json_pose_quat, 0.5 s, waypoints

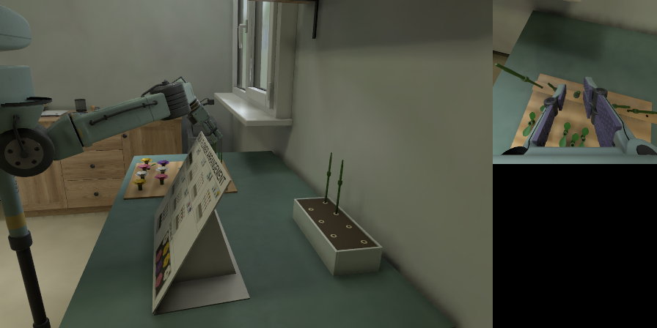R 712 544 161, 56 15 -82, 25 -97 0, 30. Base. Camera 565 -778 465, 20 93 -31, 98 -21 2
{"arm": {"position": [0.712, 0.544, 0.161], "rotation": [0.040, -0.946, -0.122, -0.299], "gripper": 0.030}, "base": [0.000, 0.000, 0.000]}

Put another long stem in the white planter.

{"arm": {"rotation": [0.041, -0.945, -0.122, -0.299], "gripper": 0.000}}
